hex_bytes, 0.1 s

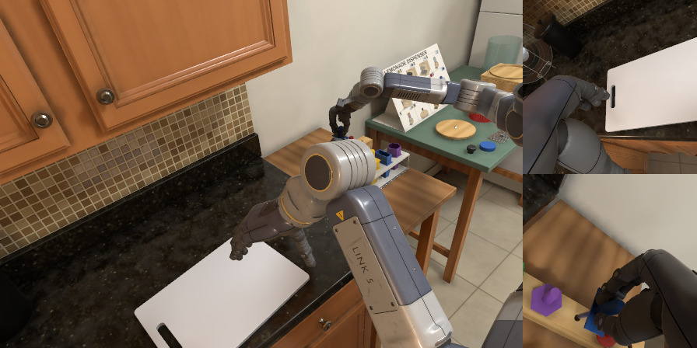R 182 641 1062, 0 100 0, -59 0 81, 8, tips 15 32 125, 24 54 125, 7 57 126, -10 40 63, -21 39 56. L -42 458 397, 0 100 0, 91 0 -42, 96, tips 15 12 123, 21 -106 124, 4 -106 125, -13 -107 122, -28 -104 102. Base. Camera 795, -9 59 80, 99 15 0

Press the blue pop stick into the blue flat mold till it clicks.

7BD765765800800800FFF7F580F7FD8008008008008008008017FF7EE800800800800800800800800800000800800800800800800800800800800800800800800800800800800
